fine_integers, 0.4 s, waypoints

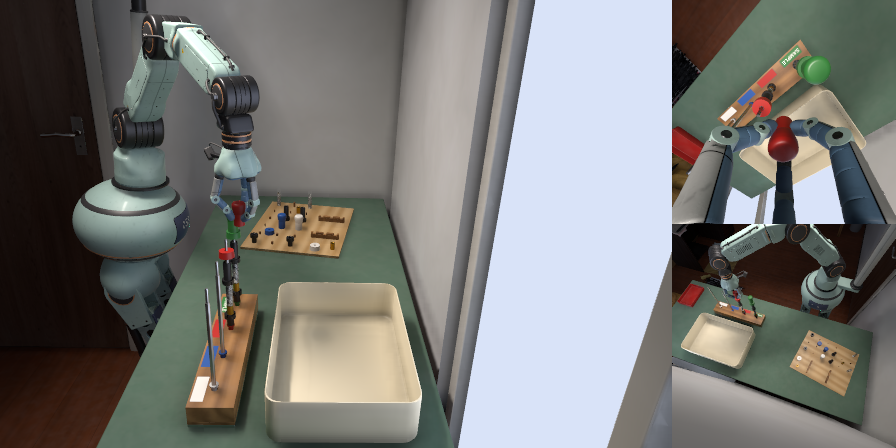R 354 -480 328, -1 0 -100, 94 34 -1, 16, tips 0 -17 145, 13 8 145, -13 8 146. Base. Camera 528 -1519 776, 3 91 -41, 100 -2 3
35435,-48041,32797,-17991,-25649,78,1561,0,-1656,14547,1346,844,14550,-1282,774,14584,0,0,0

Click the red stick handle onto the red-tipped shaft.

33585,-51685,32318,-17988,-25688,193,1791,0,977,12907,-1554,-1156,12150,1734,-1292,11984,4,0,0
